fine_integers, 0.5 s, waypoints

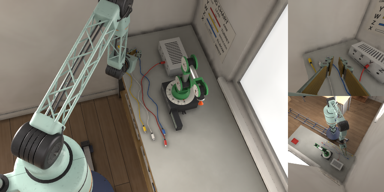R 691 -573 93, 63 -54 -56, -64 -77 2, 23. Base. Camera -437 -209 1718, 44 -17 -88, -28 -96 5
69106,-57289,9255,23656,-8478,12455,2283,0,0,0

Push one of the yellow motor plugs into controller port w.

74648,-50900,8734,27302,-1324,14585,2282,-17,-2,-1
